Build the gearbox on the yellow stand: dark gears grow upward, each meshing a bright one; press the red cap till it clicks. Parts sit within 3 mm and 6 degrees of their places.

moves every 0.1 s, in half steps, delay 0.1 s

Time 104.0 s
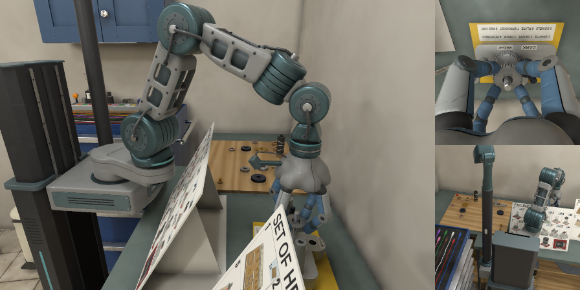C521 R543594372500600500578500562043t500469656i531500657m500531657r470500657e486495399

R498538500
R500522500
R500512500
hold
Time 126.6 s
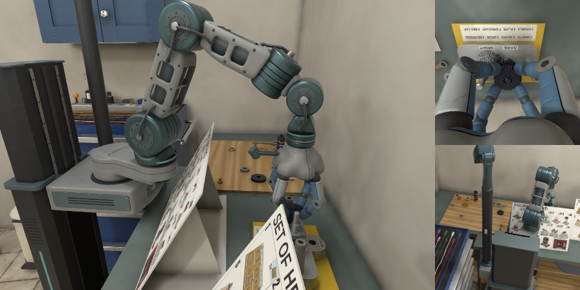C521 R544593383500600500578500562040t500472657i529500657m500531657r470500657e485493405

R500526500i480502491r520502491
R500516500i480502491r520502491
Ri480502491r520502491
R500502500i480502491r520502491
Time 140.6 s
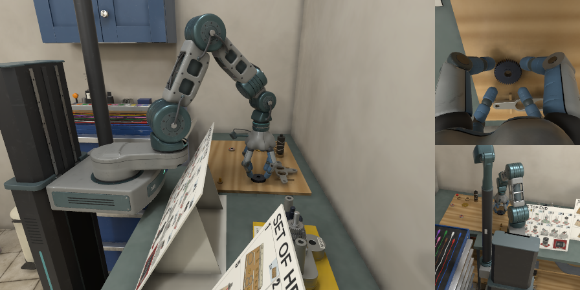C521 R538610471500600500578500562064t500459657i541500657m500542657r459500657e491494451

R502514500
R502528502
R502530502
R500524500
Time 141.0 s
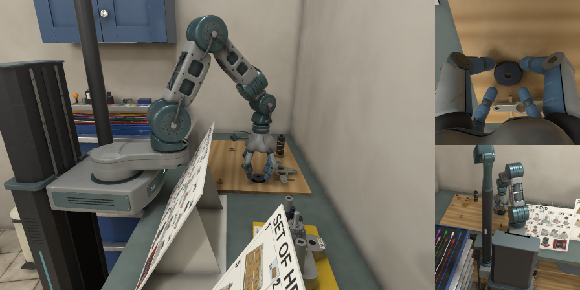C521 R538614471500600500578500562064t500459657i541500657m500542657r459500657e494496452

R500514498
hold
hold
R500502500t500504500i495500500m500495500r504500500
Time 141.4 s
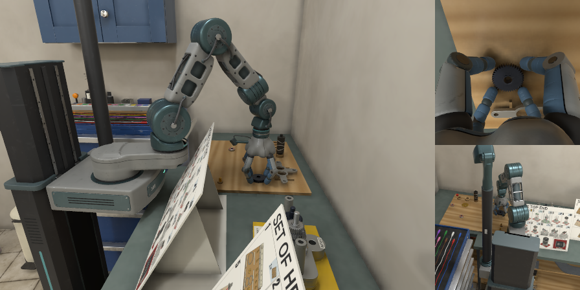C521 R538616471500600500578500562064t500459657i541500657m500542657r459500657e495496452

hold
Rt500504500
Rt500504500i495500500m500495500r504500500
Rt500504500m500495500r504500500
Rt500504500i495500500
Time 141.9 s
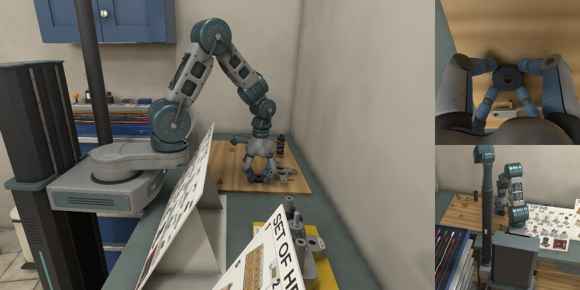C521 R538616471500600500578500562052t500464657i536500657m500536657r465500657e495496452

Rt500504500i495500500m500495500r504500500
Rt500501500i499500500m500499500r501500500
Rt500505498i491500497m500491497r508500497
Rt500510496i483500493m500483493r516500494
R500492498t500514494i478500490m500477490r522500491
R501478494t500513495i479500491m500478491r521500492
R502464479
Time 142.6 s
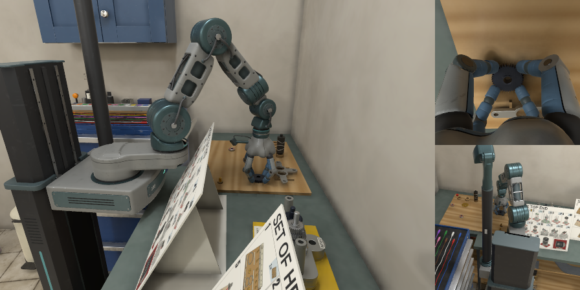C521 R538615471500600500578500562047t500468656i533500657m500533657r467500657e494495451

R502458461i480500492
R505458434
R508460415
R507462403
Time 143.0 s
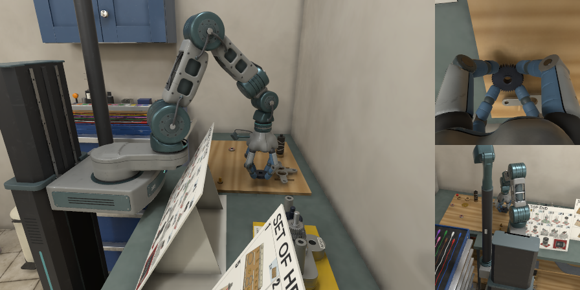C521 R539607460501600500578500562047t500468656i533500657m500533657r467500657e488492442

R507462401
R509462400
R509462400
R509464400
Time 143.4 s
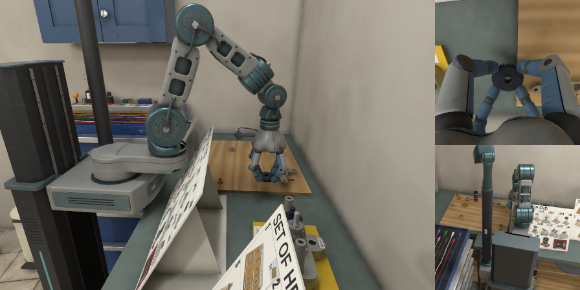C521 R540599439500600500578499563047t500468656i533500657m500533657r467500657e483490430

R509464400
R509462400
R507462401
R507466401
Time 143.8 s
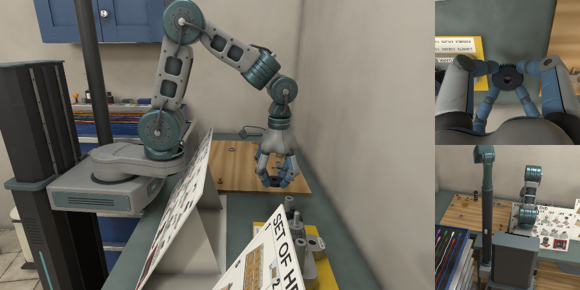C521 R542591418500600500578500563047t500468656i533500657m500533657r467500657e479489420

R509470400
R509474400
R507480403
R506488417
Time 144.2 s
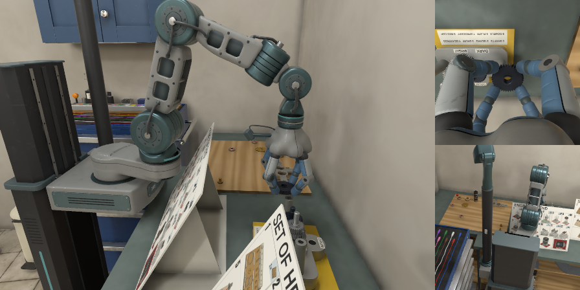C521 R543585396500600500578500563047t500468656i533500657m500533657r467500657e480490411

R506492436
R504500458
R503504475
R502504487
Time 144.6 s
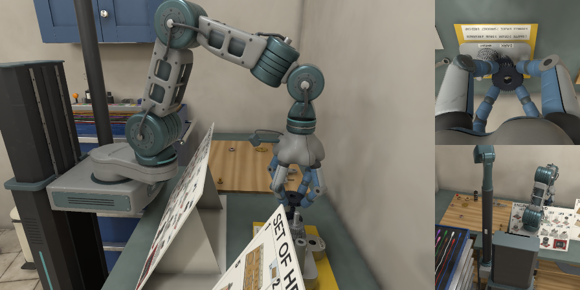C521 R544584384500600500578500563047t500468656i533500657m500533657r467500657e482491406

hold
hold
hold
hold
R498504502
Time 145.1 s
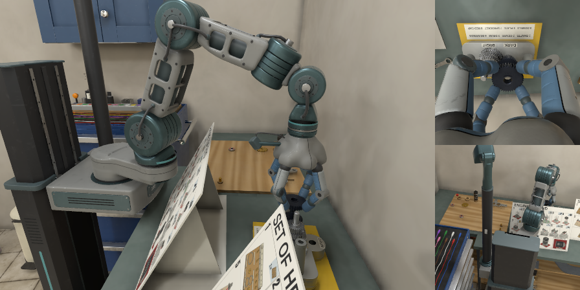C521 R544585383500600500578500562047t500468656i533500657m500533657r467500657e482492406

R498510502
R500516502
R500522500
R500528500
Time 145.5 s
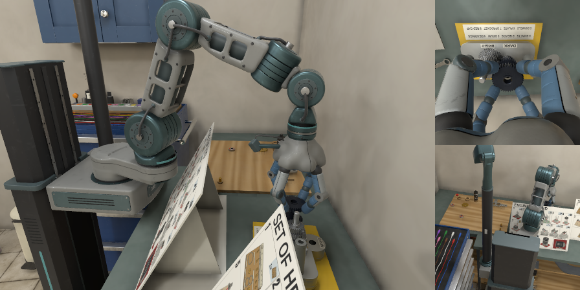C521 R545587383500600500578500562047t500468656i533500657m500533657r467500657e483492406

R498530500
R500522500
R500512500
R500504500
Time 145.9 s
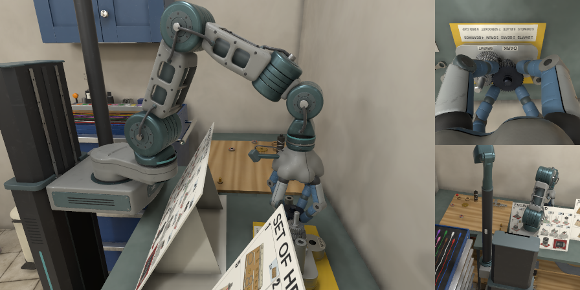C521 R545593383500600500578500562047t500468656i533500657m500533657r467500657e485493405

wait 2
Rt500509497i485501495m500484494r516501494
R500496500t500503499i495500498m500494498r505500498
R500488500t500499500i501500500m500501500r499500500
R500478500t500497500i503500500m500503500r497500500
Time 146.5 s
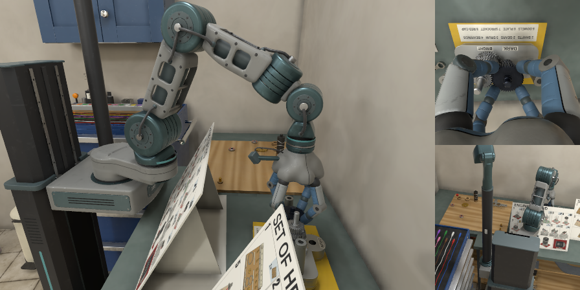C521 R545593383500600500578500562048t500467657i534500657m500534657r466500657e485493405

R499462506
R501450514
R507460535t500498500i502500500m500502500r498500500
R512478559
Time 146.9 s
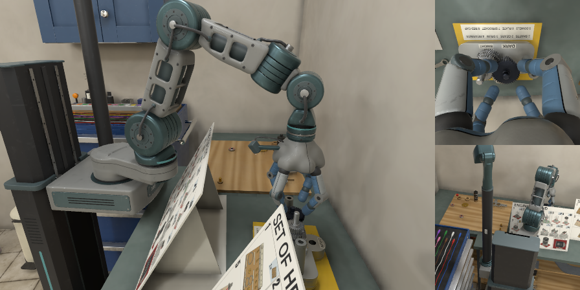C521 R545585385501600500578500562053t500464657i536500657m500536657r464500657e482491408

R515492585t500498500r498500500
R515500599t500499500i501500500m500501500
R519502604t500499500
R519502606t500499500
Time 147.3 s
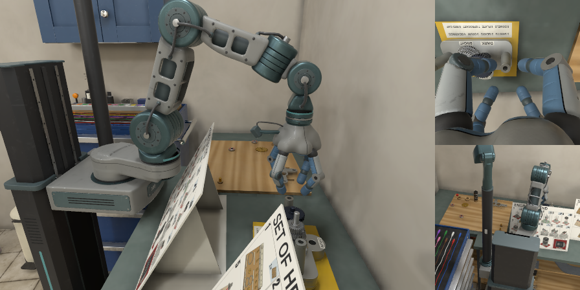C521 R548583404500600500578500562057t500462657i538500657m500538657r462500657e483490417

R517502607t500499500
R517502607t500500501
R519502606
R519502606500502500500
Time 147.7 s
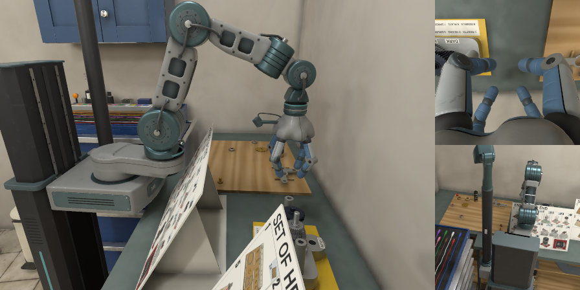C521 R552584426500600500578500562058t500461657i538500657m500538657r462500657e486491427

R519500606
R517502607
R517502605
R519502604
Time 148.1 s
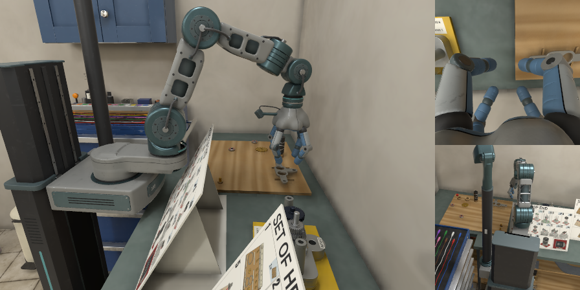C521 R556584449500600499579501562057t500462658i538500657m500538657r462500657e491493439

R519502606
R517502607
R517500607
R519500604
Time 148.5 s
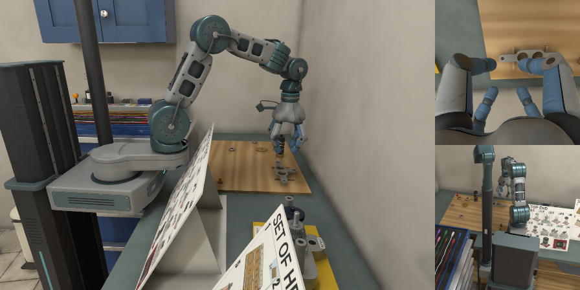C521 R560584472500600499579501562057t500462658i538500657m500538657r462500657e497497451

R519502604
R519504604
R519502606
R519502606502502498500
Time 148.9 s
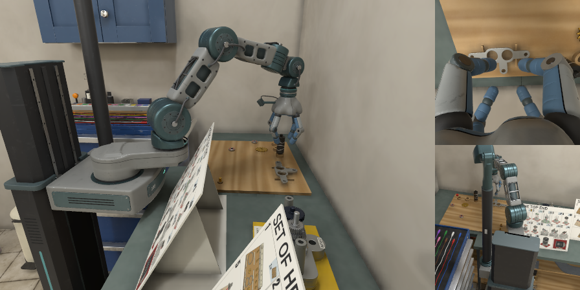C521 R564585495500600499579501562057t500462658i538500657m500538657r462500657e503504465

R519502606
R518502600
R515504589
R512506573
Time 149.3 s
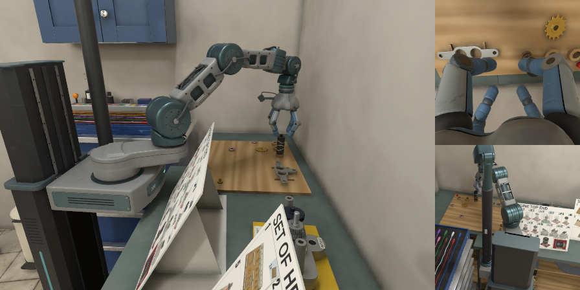C521 R568585517500600500579500561057t500462658i538500657m500538657r462500657e508517481

R510508549
R507510527
R502506510
R502502502
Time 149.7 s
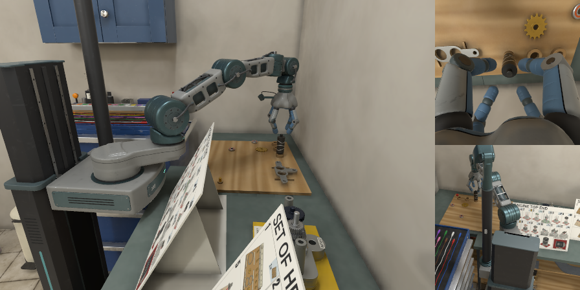C521 R570587526500600500579500561057t500462658i538500657m500538657r462500657e509525487

hold
hold
R500514502t500505499i496500500m500496500r504500500
R502528502t500505499
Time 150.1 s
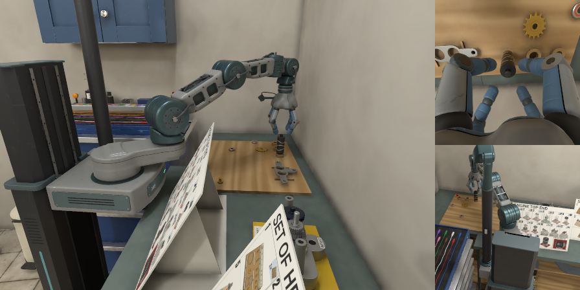C521 R570588526501600500579499561057t500462658i538500657m500538657r462500657e509526487

R502530500t500505500m500496500
R502526500t500500501i499500500m500499500r500500501
R500520498t500503499i494500498m500494498r506500498
R500516500t500501500i498500500m500498500r502500500
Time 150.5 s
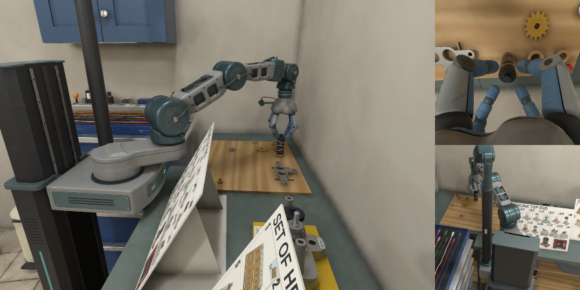C521 R570594526501600500579500561049t500466658i534500657m500534657r465500657e510526486

R500508500t500505498i493500498m500493498r507500498
Rt500510497i487500496m500487496r513500496
Rt500502500i498500500m500498500r502500500
Rt500496502i505500502m500505502r495500502
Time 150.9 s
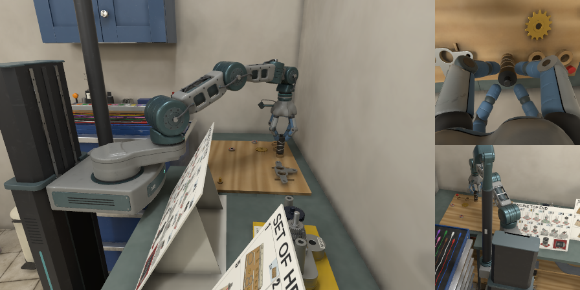C521 R570595526501600500579500561032t500474655i525500655m500525655r475500655e510526486

Rt500493502i509500503m500509503
Ri506500502m500506502
Rt500504500i497500501m500497501r503500501
R500502500t500504500i496500500
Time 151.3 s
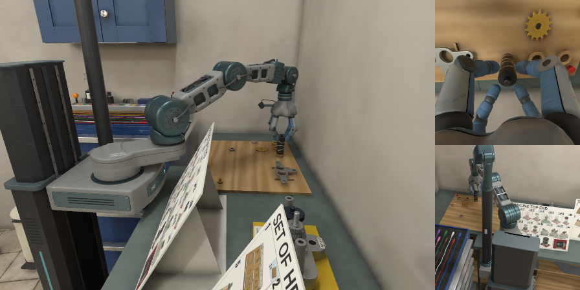C521 R570595526501600500579499561046t500468657i533500657m500532657r468500657e510526486

Rt500504500i495500500m500495500r505500500
Rt500504500i495500500m500494500r505500500
Rt500504500i495500500m500495500r505500500
Rt500504500i495500500m500495500r505500500
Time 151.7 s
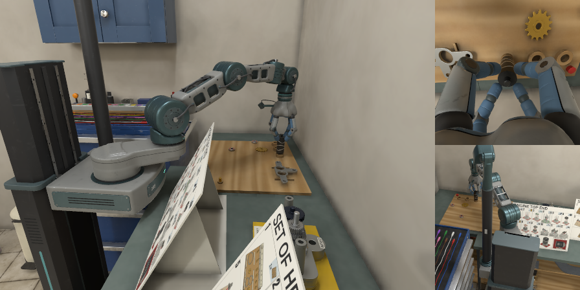C521 R570596526501600500579499561034t500473657i527500658m500526658r474500658e510527486

Rt500499500i495500500m500494500r505500500
Rt500504498i493500497m500493497r506500497
Rt500512494i481500490m500481490r518500490
Rt500520490i471500483m500471483r529500483
R500498500t500521489i468500481m500469481r531500481
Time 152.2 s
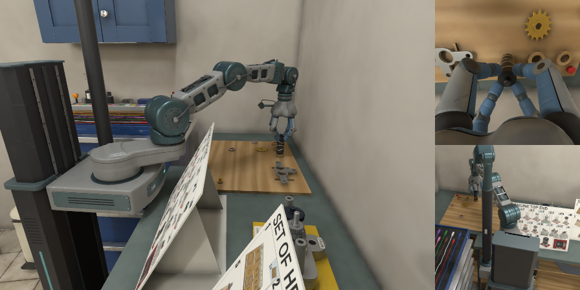C521 R570596526501600500579500561028t500475656i524500657m500522657r477500657e510527486

R500486498
R500470498t500520490
R499452494
R498442488
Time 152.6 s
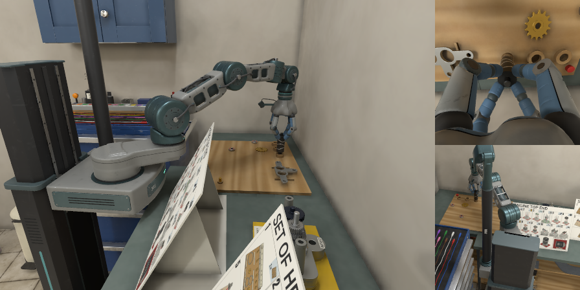C521 R571592526501600500579499561027t500476656i523500657m500522657r477500657e510525486

R497452466
R496470440
R495486411
R494490397
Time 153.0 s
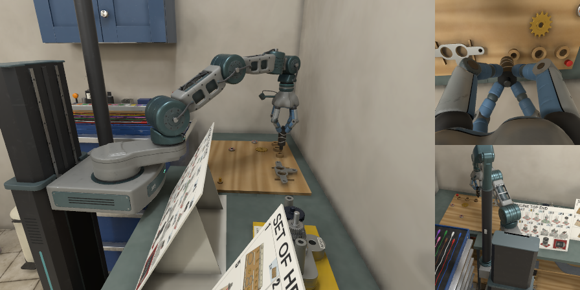C521 R570584517501600500579499561027t500476656i523500657m500522657r477500657e507515477

R495492391500500502500
R496492387
R498492386
R498490388
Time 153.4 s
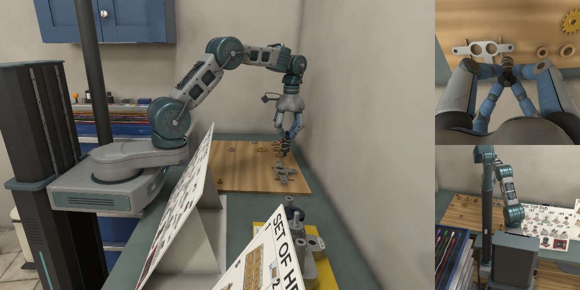C521 R569583493500600500579499561027t500476656i523500657m500522657r477500657e504504461

R498490388
R500492388
R500494386
R500492388
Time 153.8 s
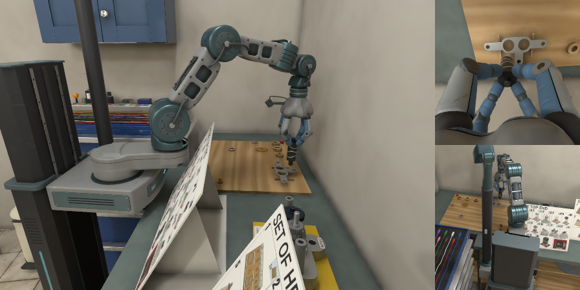C521 R569582470500600500579499561027t500476656i523500657m500522657r477500657e501499447

R498492388
R496492387
R496492387
R496492389
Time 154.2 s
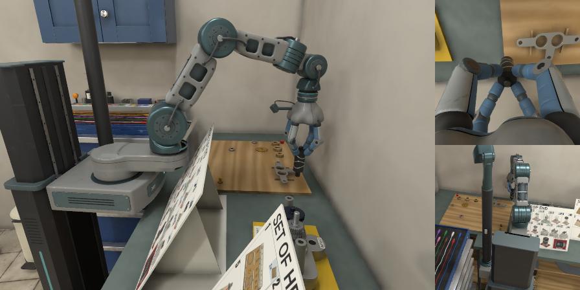C521 R568581445500600500579500561027t500476656i523500657m500522657r477500657e498497435

R494492389
R490494388
R488494388
R486492389
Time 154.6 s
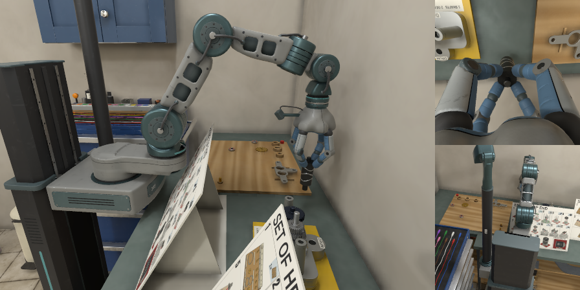C521 R566580421500600500579500561027t500476656i523500657m500522657r477500657e496496423

R484492389
R480492390
R477492392t500519491i469499481m500469481r530499482
R476492399
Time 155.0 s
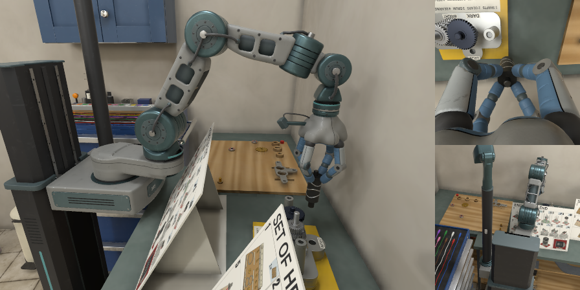C521 R563579397500600500579500561027t500476656i523500657m500522657r477500657e494496412

R477496413
R480500429i469499481r530499482
R485504454i469499481r530499482
R491506475i469499481r530499482
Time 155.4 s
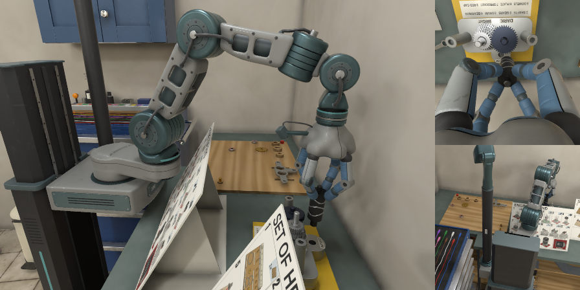C521 R558579380500600500579500561027t500476656i523500657m500522657r477500657e492496405

R496504491i469499481r530499482
Ri469499481r530499482
Ri469499481r530499482
Ri469498481r530498482
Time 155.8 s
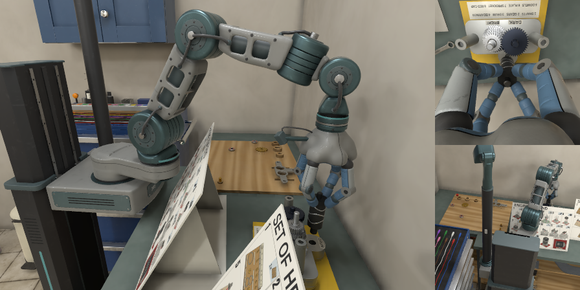C521 R557580378500600500579500561027t500476656i523500657m500522657r477500657e492497404

Ri469498481r530498482
Ri469498481r530498482
R500500500i469498481m500469480r530498482
R500506500i469498481r530498482
R500508502500500498500i469498481r530498482
R498508502i469498481r530498482
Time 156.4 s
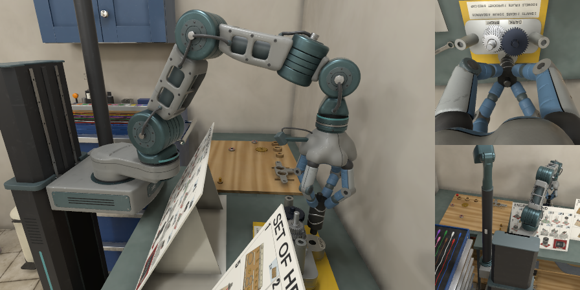C521 R557581378500600500579500561027t500476656i523500657m500522657r477500657e492497404

R498508500i469498481r530498482
R500510500i469498481r530498482
R500510500i469498481r530498482
R500508502i469498481r530498482
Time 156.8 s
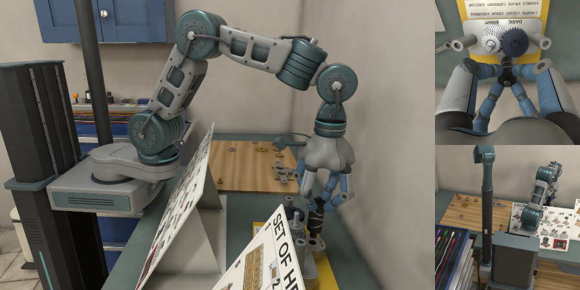C521 R557584378501600500579499561027t500476656i523500657m500522657r477500657e493497404

R498508502502500498500i469498481r530498482
R500508500i469498481r530498482
R500508498i469498481r530498482
R500508500i469498481r530498482
